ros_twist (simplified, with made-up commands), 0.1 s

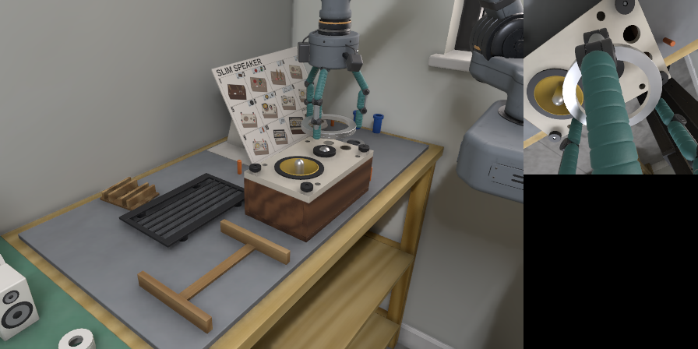R 445 83 187, -1 -1 -100, 16 -99 1, 117. Base. Camera 23 860 524, 55 -70 -47, -79 -62 0

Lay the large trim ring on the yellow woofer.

twist: {linear: {x: 0.020, y: 0.217, z: 0.034}, angular: {x: 0.01, y: -0.02, z: 0.54}}
gripper: {position: 0.108}
cmd_vel: {linear: {x: 0.000, y: 0.000}, angular: {z: 0.00}}
